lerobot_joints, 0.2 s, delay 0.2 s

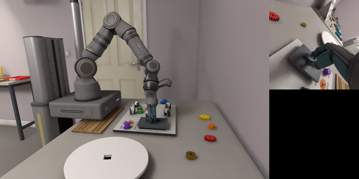R joints -37 32 -44 121 -22 34 105, 415 -119 50, 1 5 -100, 1 -100 -5, 8, tips 13 28 104, 20 49 105, 5 49 105. Torso joints 582. Base. Camera 514 -754 319, -25 94 -22, 97 25 -5
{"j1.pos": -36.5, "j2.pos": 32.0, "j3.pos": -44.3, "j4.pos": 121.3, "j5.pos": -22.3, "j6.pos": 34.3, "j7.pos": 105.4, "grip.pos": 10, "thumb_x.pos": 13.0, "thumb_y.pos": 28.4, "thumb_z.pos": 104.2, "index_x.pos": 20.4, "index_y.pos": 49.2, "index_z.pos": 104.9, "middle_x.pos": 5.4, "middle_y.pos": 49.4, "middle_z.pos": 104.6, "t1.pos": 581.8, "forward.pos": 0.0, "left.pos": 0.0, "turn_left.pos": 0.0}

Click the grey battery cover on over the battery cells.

{"j1.pos": -35.2, "j2.pos": 34.7, "j3.pos": -42.9, "j4.pos": 120.9, "j5.pos": -21.2, "j6.pos": 32.3, "j7.pos": 105.7, "grip.pos": 0, "thumb_x.pos": 15.7, "thumb_y.pos": 51.8, "thumb_z.pos": 93.6, "index_x.pos": 18.0, "index_y.pos": 37.6, "index_z.pos": 100.5, "middle_x.pos": 4.2, "middle_y.pos": 39.4, "middle_z.pos": 99.3, "t1.pos": 580.9, "forward.pos": -0.1, "left.pos": 0.0, "turn_left.pos": 0.0}
